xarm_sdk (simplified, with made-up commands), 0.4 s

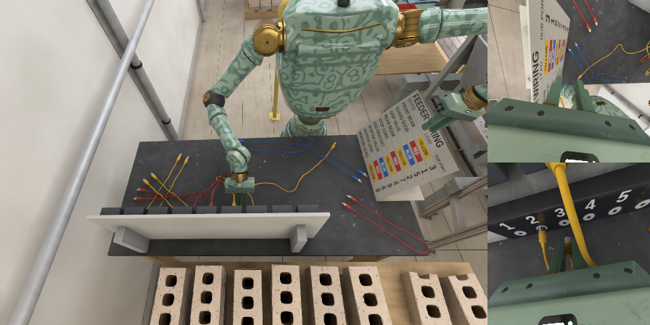R 557 -359 80, 69 0 -73, -1 -100 0, 13. L 373 287 312, -1 -34 -94, -5 -94 34, 26. Base. Camera 873 -283 969, -51 -6 -86, -1 100 -7
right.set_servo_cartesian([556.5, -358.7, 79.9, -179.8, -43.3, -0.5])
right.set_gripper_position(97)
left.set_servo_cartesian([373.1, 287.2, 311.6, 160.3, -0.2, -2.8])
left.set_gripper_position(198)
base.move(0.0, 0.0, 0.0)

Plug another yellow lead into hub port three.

right.set_servo_cartesian([556.8, -357.0, 79.5, -179.8, -43.4, -0.2])
right.set_gripper_position(2)
left.set_servo_cartesian([372.9, 287.1, 311.6, 160.3, -0.2, -2.8])
base.move(-0.1, 0.0, 0.0)
